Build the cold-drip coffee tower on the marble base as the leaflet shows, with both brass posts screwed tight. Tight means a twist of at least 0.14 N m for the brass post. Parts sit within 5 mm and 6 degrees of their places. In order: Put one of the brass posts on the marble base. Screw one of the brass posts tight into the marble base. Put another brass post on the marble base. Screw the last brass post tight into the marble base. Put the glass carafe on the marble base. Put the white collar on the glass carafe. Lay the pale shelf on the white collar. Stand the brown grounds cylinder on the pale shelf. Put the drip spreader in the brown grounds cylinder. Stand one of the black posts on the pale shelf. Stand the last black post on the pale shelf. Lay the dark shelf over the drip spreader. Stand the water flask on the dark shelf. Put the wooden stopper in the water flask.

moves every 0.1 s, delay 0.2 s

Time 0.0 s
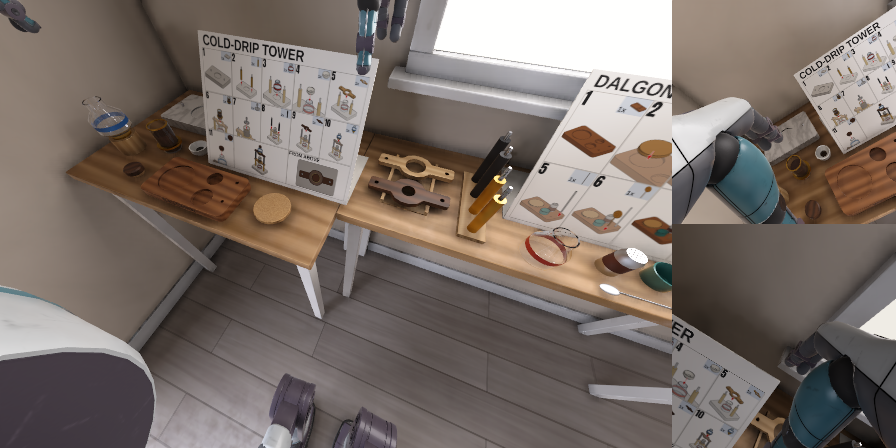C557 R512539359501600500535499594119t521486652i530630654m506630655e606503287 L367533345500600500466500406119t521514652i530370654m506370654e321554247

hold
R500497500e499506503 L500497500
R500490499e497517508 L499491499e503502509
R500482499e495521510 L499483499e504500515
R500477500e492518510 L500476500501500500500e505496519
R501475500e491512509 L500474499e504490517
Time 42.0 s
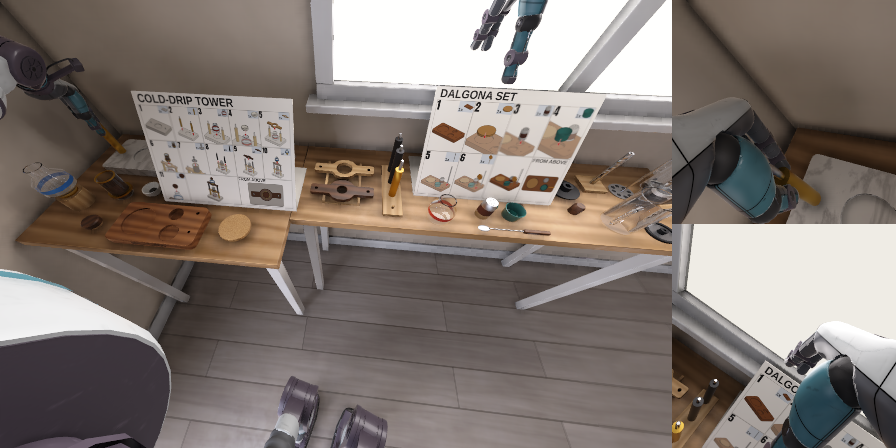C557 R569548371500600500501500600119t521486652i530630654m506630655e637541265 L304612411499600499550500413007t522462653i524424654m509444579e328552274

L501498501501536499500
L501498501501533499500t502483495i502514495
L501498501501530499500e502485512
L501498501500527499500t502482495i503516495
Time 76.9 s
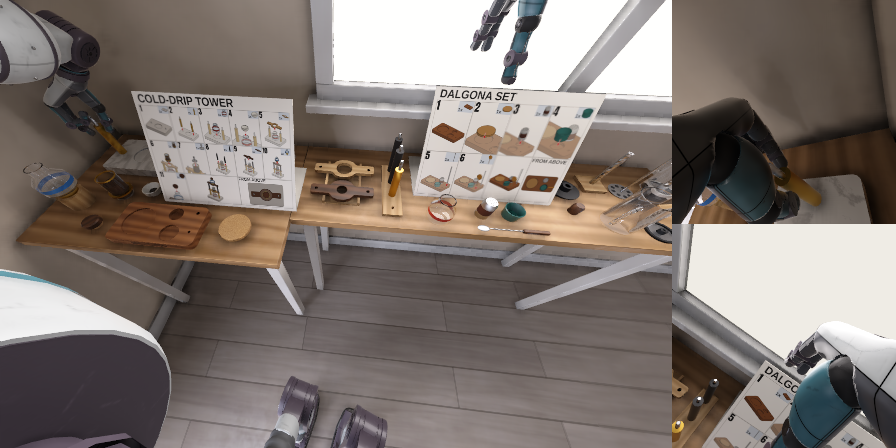C557 R569548371500600500501500600119t521486652i530630654m506630655e637541265 L304612409500600500595500530017t521468653i522415655m509446593e348523309

L500500501t500495500i501507500
L500500500500501500500t500496500
L500499500500507500500t500498499i500503499
L499499500500515500500t501490497i502511496m500500497
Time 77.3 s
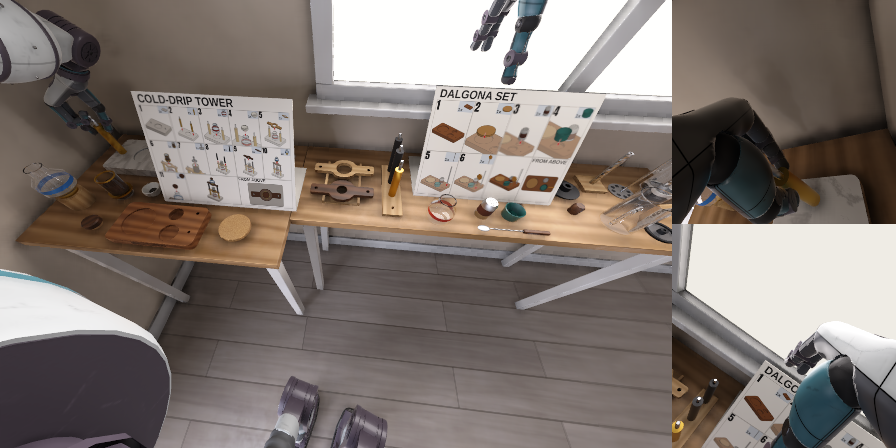C557 R569548371500600500501500600119t521486652i530630654m506630655e637541265 L304611410500600500596500530009t521464653i524423655m509446593e348523309

L498499500501529500500t502482494i503519493m500501496
L498499500501542500500t502479494i504520493
L498498500501549500500t502475492i504522492m500500496
L498498501501549500500t502474491i504523491m500500496
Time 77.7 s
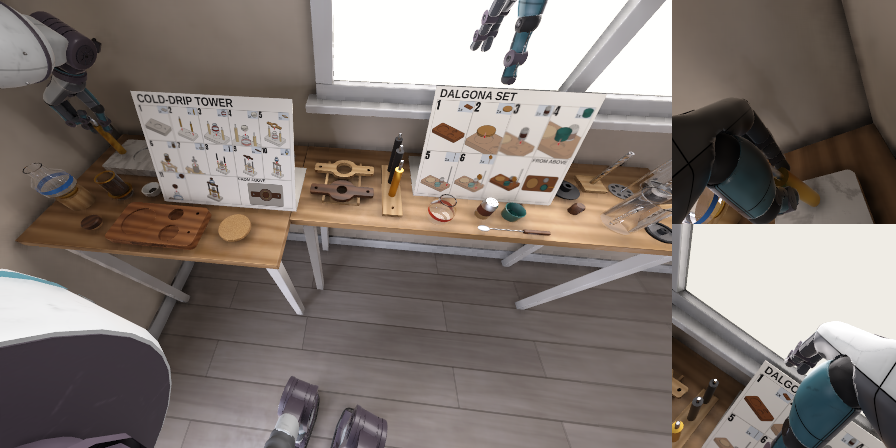C557 R569548371500600500501500600119t521486652i530630654m506630655e636541265 L304612410500600499600500492006t522463653i524426654m509447589e338527296

L499498501501544500500m500500496e477550455
L499498501502531500500t502476492i503521492m500500496
L498498500502519500500t502478493i503520493m500500496
L499498501501514499500t501479494i502518494m500500496
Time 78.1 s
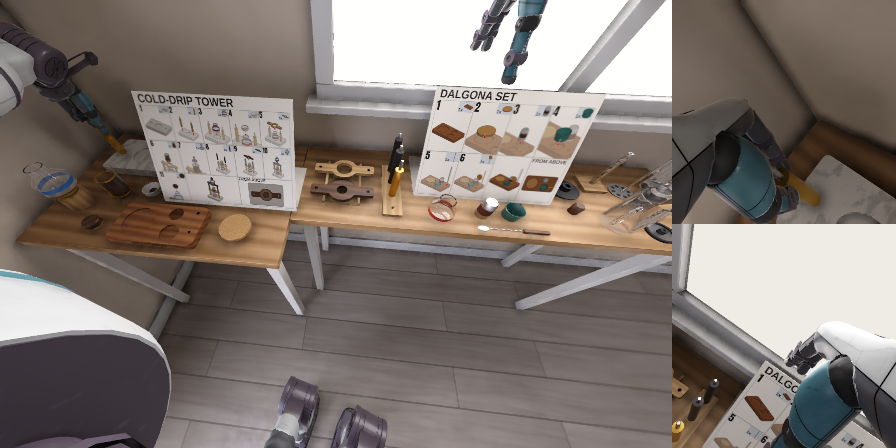C557 R569548371500600500501500600119t521486652i530630654m506630655e637541265 L304612410499600499578500438006t522463653i525426654m509447584e329544279

L499498501501514499500t502480494i502517494m500499497
L499498501501514499500t501482495i502516495m500499498
L499498500501513500500t501484495i502513495m500499498e498506494
L499498500500513500500t501485496i502512496m500498498
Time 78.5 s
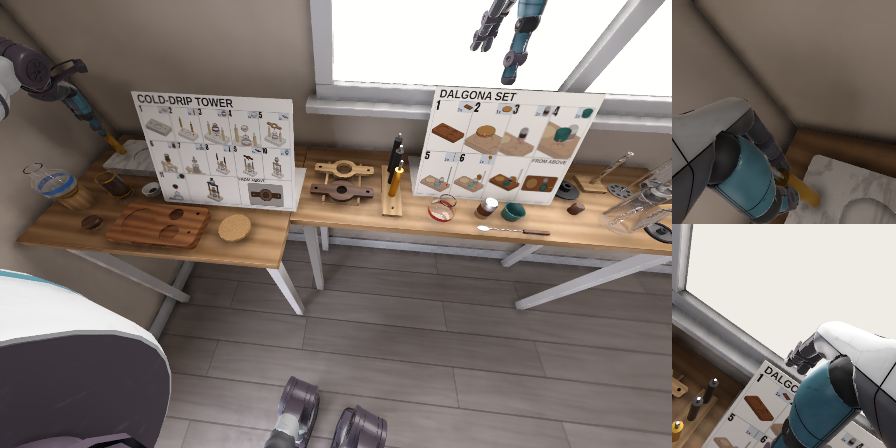C557 R569548371500600500501500600119t521486652i530630654m506630655e637541265 L304612411500600500564500423007t522463653i524426654m509446580e328549275

L499498501500514500500t500486496i501510496
L499498501500520499500i502511496
L499498501500527499500t501485496i502512496
L500498501500533499500t501483495i502514496
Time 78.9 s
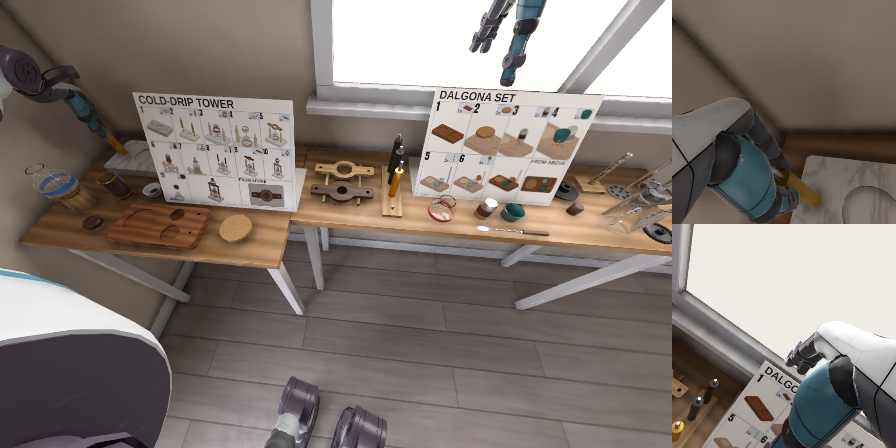C557 R569549372500600500501500600119t521486652i530630654m506630655e637542265 L304613411499600499550500413008t522463653i524426654m509444578e328551274

L500498500500534499500t501480494i502517494
L500498501501531499500i503518494e502487510
L500498501501527499500
L501498501500526499500t501482495i503517495
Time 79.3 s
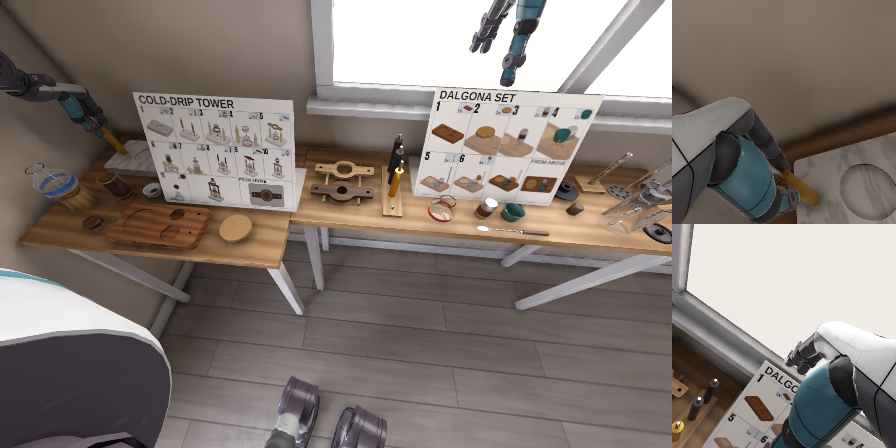C557 R569549372500600500501500600119t521486652i530630654m506630655e637542265 L305613411500600499507499400007t522462653i524425654m509444578e328550276

L500498501500525499500
L500498501500516500500t501483495i502516495
L500498500500506500500t501484496i502513496
L500498500t500486496i501511496
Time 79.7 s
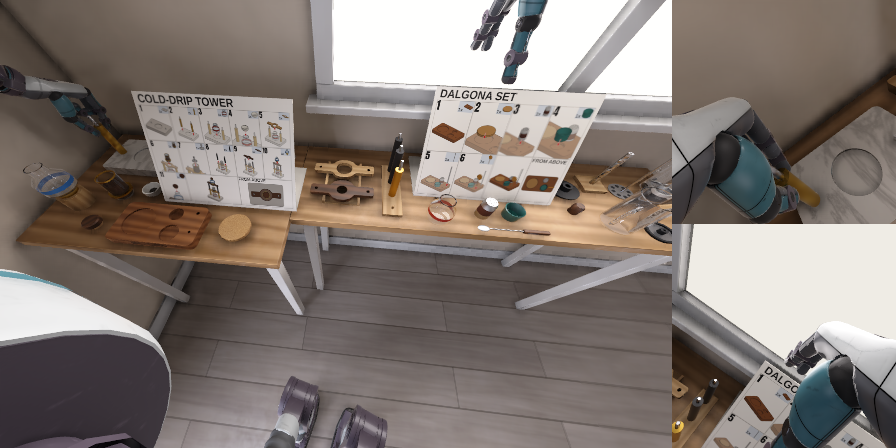C557 R569548371500600500501500600119t521486652i530630654m506630655e637541265 L305612411500600500472500404008t522463653i524426655m509444578e331540283

Lt500488497i501510497
Lt500491498i501507498
L500498500500494500500t500496499i501503499
L500499500500487500500t501500500i501500500
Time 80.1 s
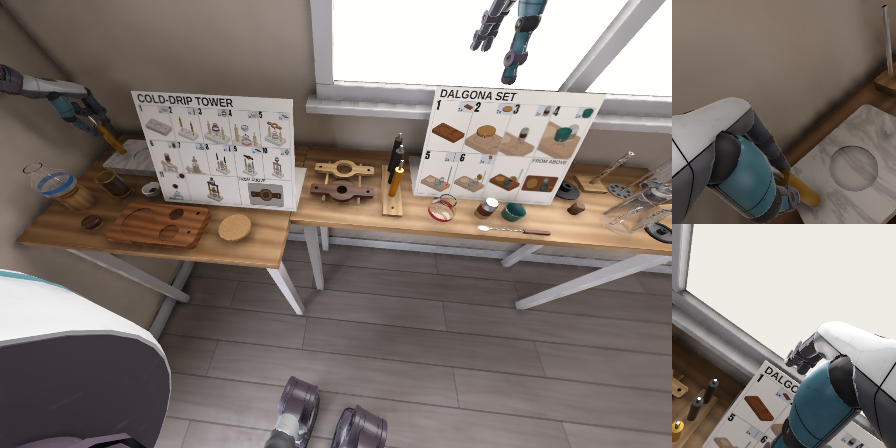C557 R569548371500600500501500600119t521486652i530630654m506630655e637541265 L305612411500600500470500405008t522463653i524425655m509444578e331540283

L499499499500478500500t501500500i500499500
L499499499500472500500t501500500
L499500499500468500500t500501500i499499500
L500500500500467501500t500503500i499498500
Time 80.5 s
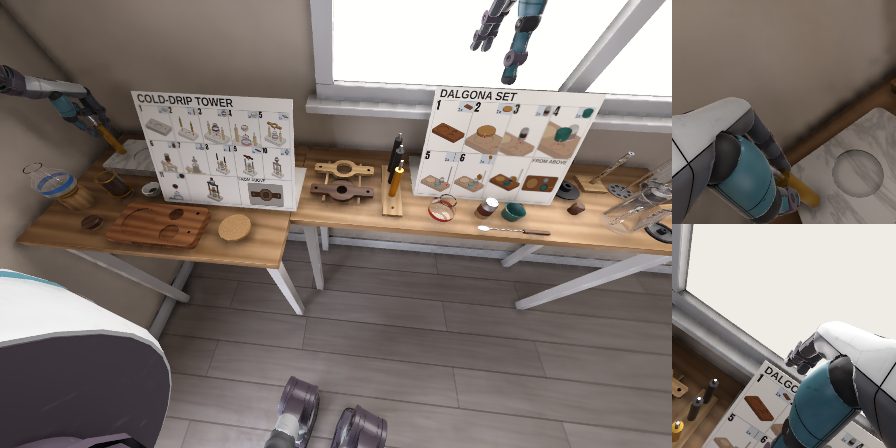C557 R569548371500600500501500600119t521486652i530630654m506630655e637541265 L304612411500600500492500400011t522465654i524423655m509444578e328549277

L499500500500466501500t500506500i499493500m500501504
L499500500500465501500m500503505
L500501499500464501500t500501500m500502509
L501501499500462501500m500500508
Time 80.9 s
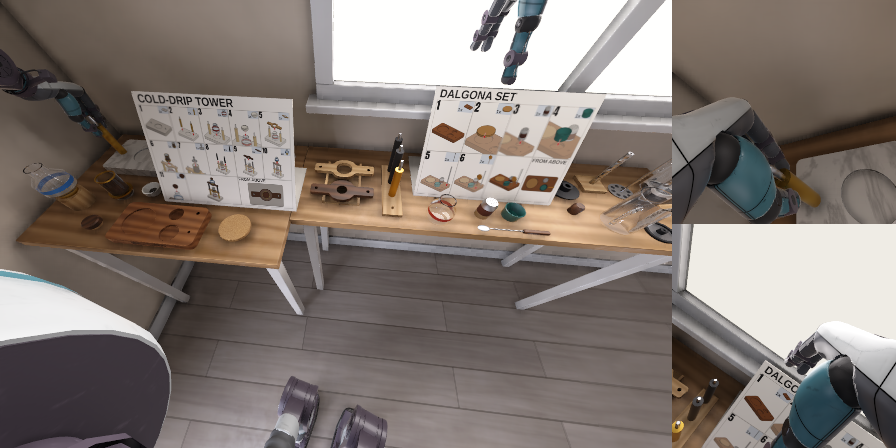C557 R569548371500600500501500600119t521486652i530630654m506630655e637541265 L304611411501600500538500407016t522468654i523419655m509445580e327551274

L501501499500459501500m499500508
L500501499499456501500m499499505
L501501499499452501500
L501501499499449500500m500500502
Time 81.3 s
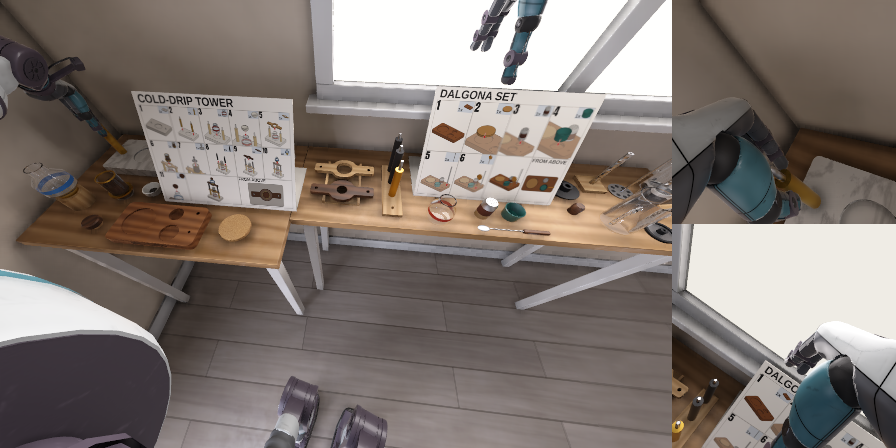C557 R569548371500600500501500600119t521486652i530630654m506630655e637541265 L304611411501600501581500441017t522468654i523416655m509446590e330542281

L502501499498448500500m500500501e540453562
L502501499498450501500
L503502499498465501500
L502501500498484501500
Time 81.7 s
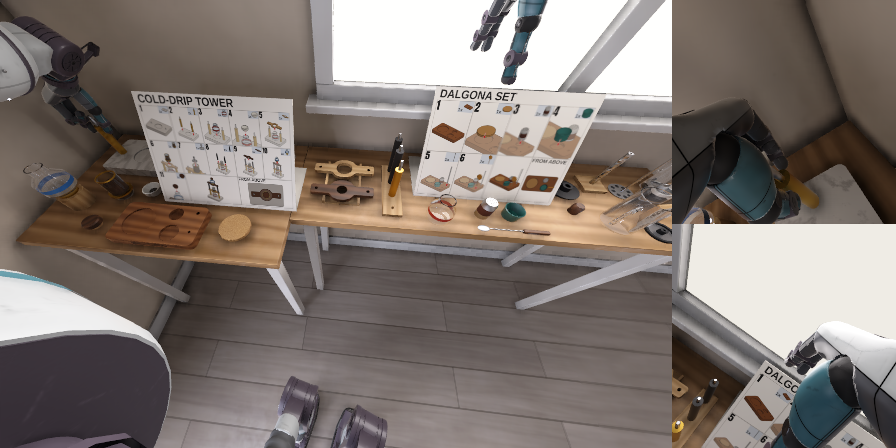C557 R569548371500600500501500600119t521486652i530630654m506630655e637541265 L304611410501600502600499508017t522468654i523416655m508446592e343525303

hold
hold
L500500499499500500500
hold
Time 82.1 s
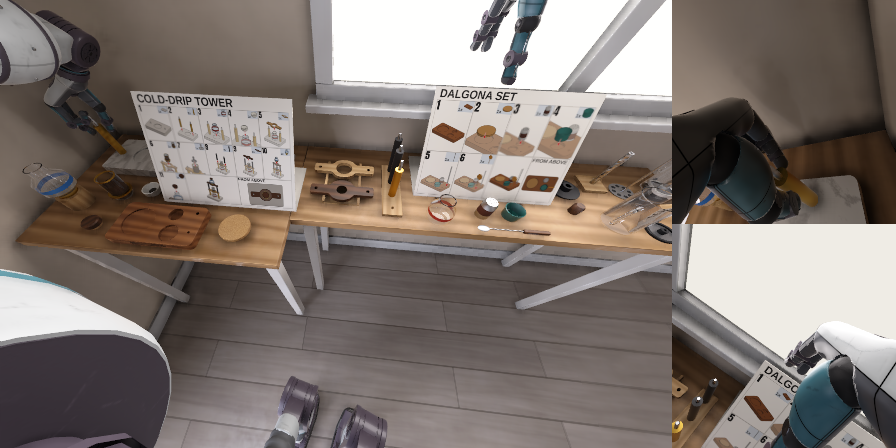C557 R569548371500600500501500600119t521486652i530630654m506630655e637541265 L304612410500600501595500530017t522468654i523416655m508446592e348523309

Lt499496500i500504500
Lt499494500i500506500
Li500506500
Lt500494500i500505500
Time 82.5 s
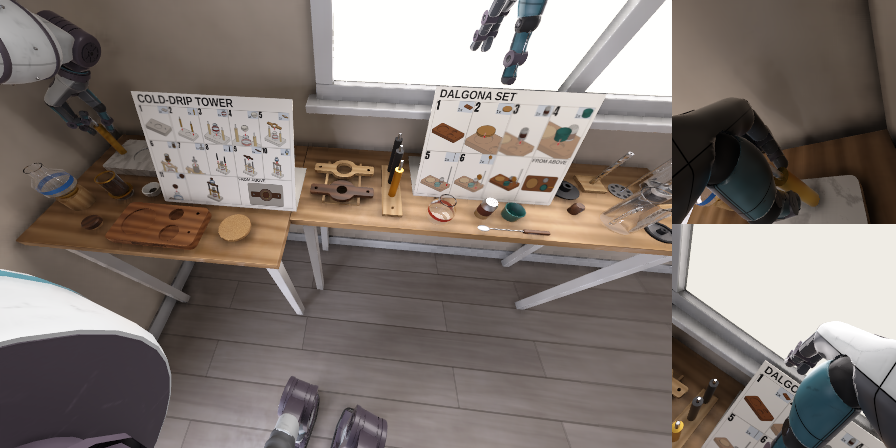C557 R569548371500600500501500600119t521486652i530630654m506630655e637541265 L304612410500600500595500530013t521465654i523419655m508446592e348523309

Lt501495498i501506498
Lt501488496i502511496m500500496
Lt501489497i502510497
Lt501486496i502512496m500500496
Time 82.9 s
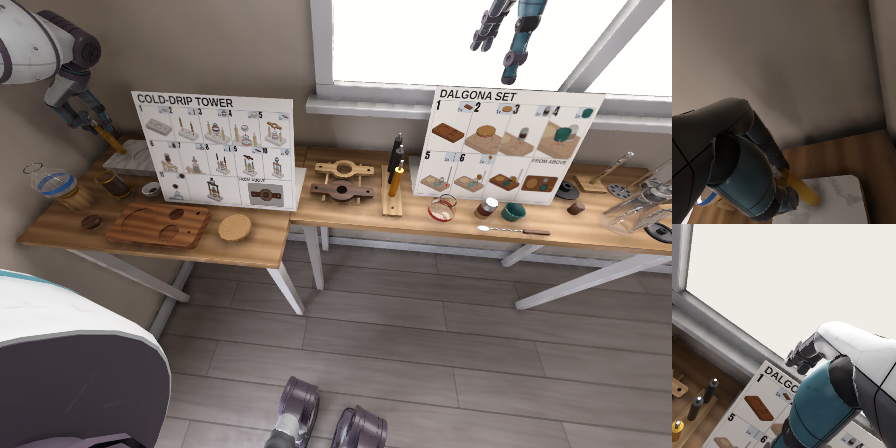C557 R569548371500600500501500600119t521486652i530630654m506630655e637541265 L304612410500600500595500530008t521463653i524424654m508446592e348523309

L500499500500503500500t502479494i503518494m500500496
L499499500500509500500t502477492i503521492m500500496
L498499500500519500500t502476492i503522492m500500496
L498498500500533500500t503476492i504522492m500500496
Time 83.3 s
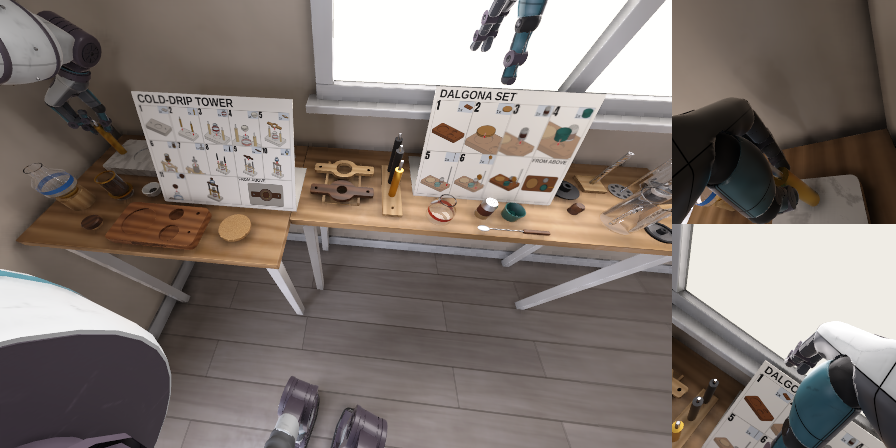C557 R569548371500600500501500600119t521486652i530630654m506630655e637541265 L304612410500600500596500527007t521462653i524424654m508445587e346523307

L498498500501545500500t503477492m500500496
L498498501501549499500t503477493i504520493m500500496
L498497501501549499500t503478493i503519493m500500497
L498497502501547500500i502518494m500499497e480552456
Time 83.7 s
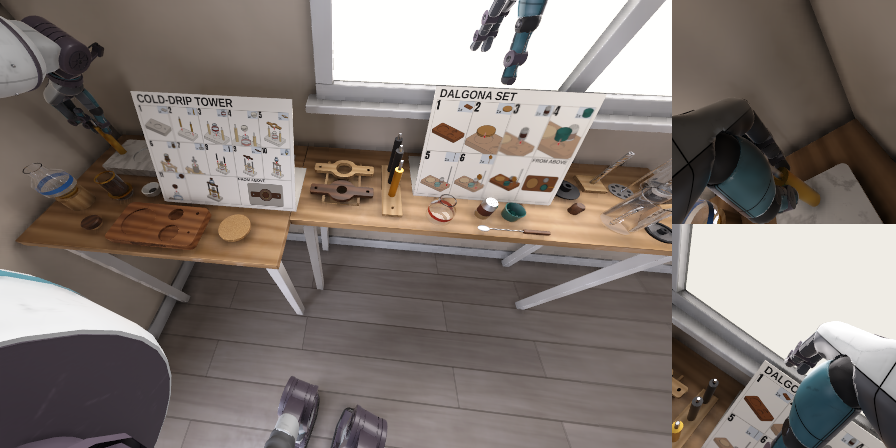C557 R569548371500600500501500600119t521486652i530630654m506630655e637541265 L304612410500600499598500478007t522462653i524425654m508445582e334533289

L499498502502544500500t502480494i502517494e487541466
L499497501502542499500t501481494i502515495
L499497501502539499500t501482495e495517484
L500497502502537499500t501483495i502514495
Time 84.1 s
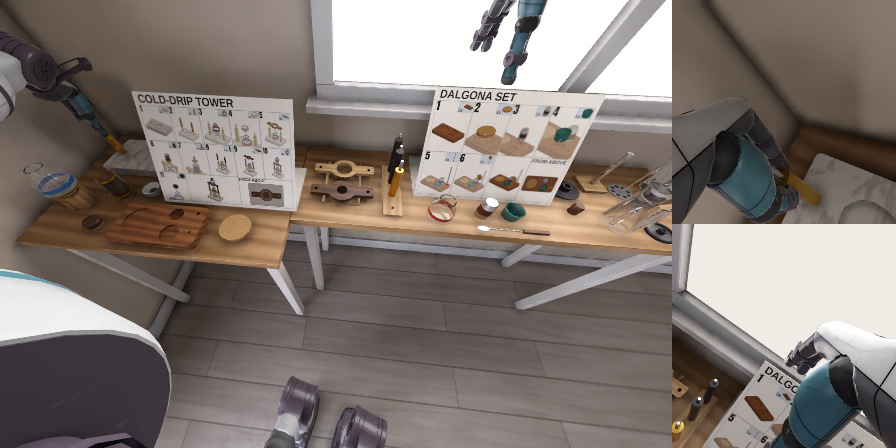C557 R569548372500600500501500600119t521486652i530630654m506630655e637541265 L304613411499600498559499420007t522462653i524425654m509444579e328549275

L500497501501536499500i502513496
L500497501501534499500t500484495
L500497501501530499500
L501497501500527499500
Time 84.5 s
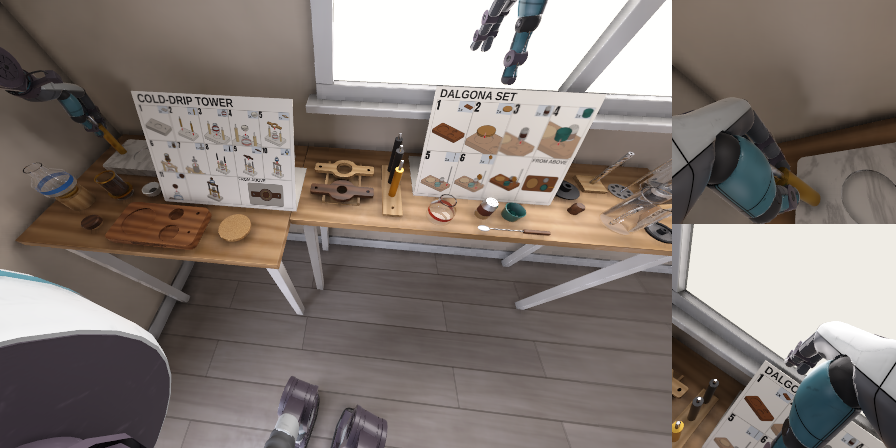C557 R569548371500600500501500600119t521486652i530630654m506630655e637541265 L304612411499600499513499401007t522462653i524424654m509444578e328550274

L501498501500526499500
L501497501500525499500
L500497501501517499500
L500497501
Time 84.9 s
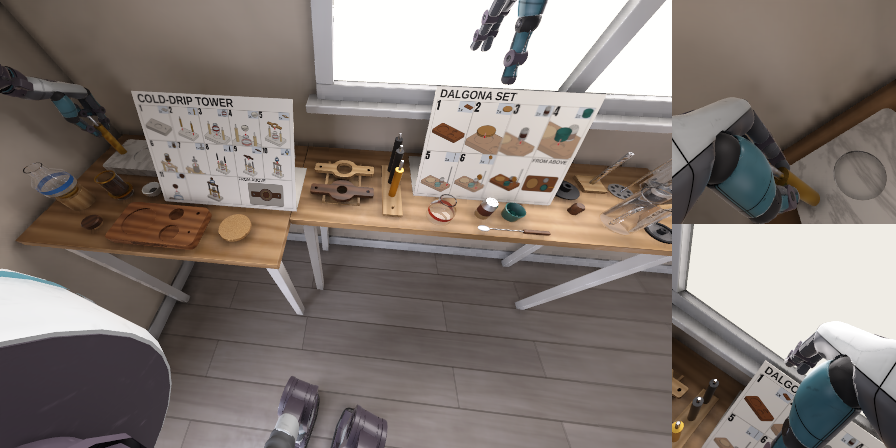C557 R569548371500600500501500600119t521486652i530630654m506630655e637541265 L305612411500600500480499402007t522462653i524424654m509444578e330543281

L500497501500501500500
hold
hold
L500500500
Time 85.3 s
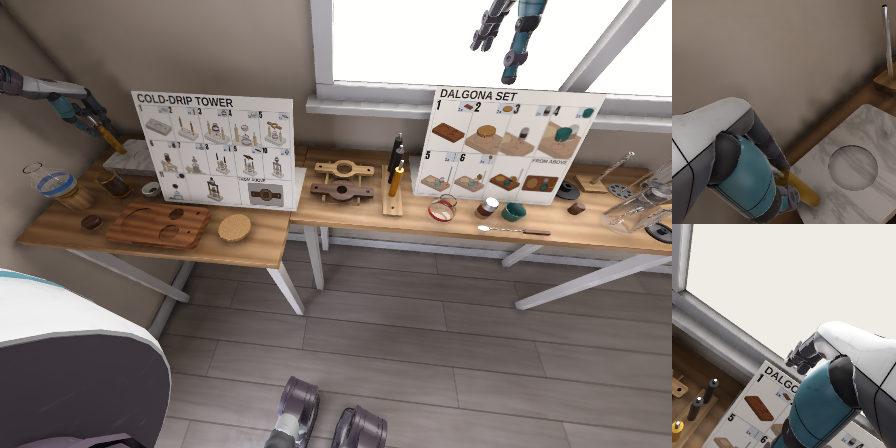C557 R569548371500600500501500600119t521486652i530630654m506630655e637541265 L305612411500600500470500405008t522462653i524425654m509444578e331539284

hold
L500499500
hold
L500500500
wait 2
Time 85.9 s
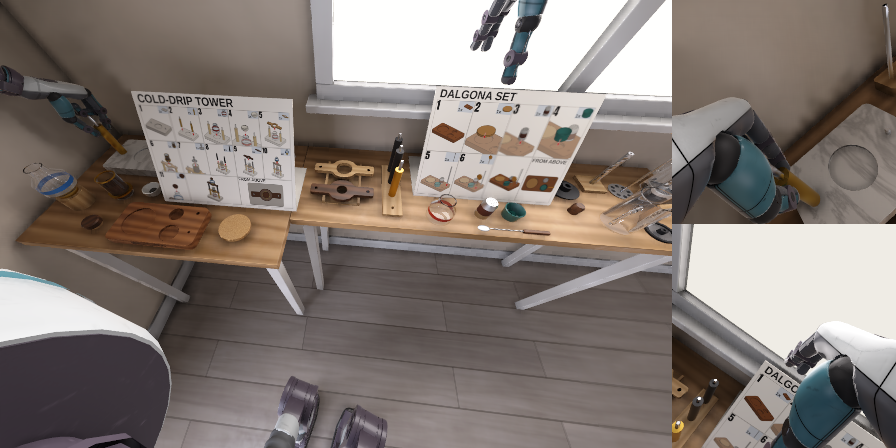C557 R569548371500600500501500600119t521486652i530630654m506630655e637541265 L304612411500600500470500405007t522462653i524425654m509444578e331540283

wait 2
L500499500500494500500t500491498i501508498
L500497500500486500500t500499500i500501500
L500497500500477500500t500501500i500499500e492525480
L499498500500471500500
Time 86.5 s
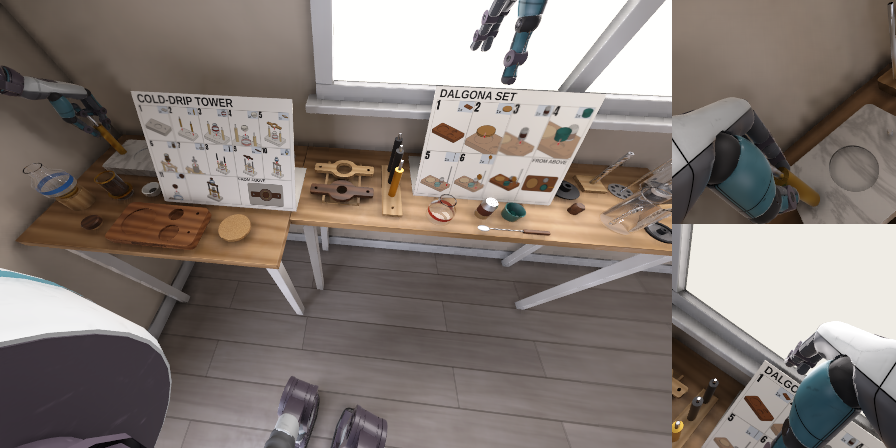C557 R569548371500600500501500600119t521486652i530630654m506630655e637541265 L304612411500600500479500402009t521463653i524424655m509444578e329544280

L499499499500467500500t501500500i500499500
L500499500500466501500t501501500i500499500
L500499500500466501500t501505500i499496500
L500500500501466501500t501506500i499494500m500501506
